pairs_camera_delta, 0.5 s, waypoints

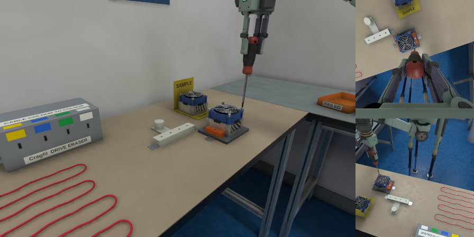R 215 -209 613, -1 92 40, 92 -15 37, 33. Base. Camera 1128, 1 -92 -40

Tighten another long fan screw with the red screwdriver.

position x=+0 y=-1 z=+0 rotation rx=+0.5 ry=-64.2 rz=-27.8 grip=-10 | base forward=+0 left=+0 turn_left=+0.0
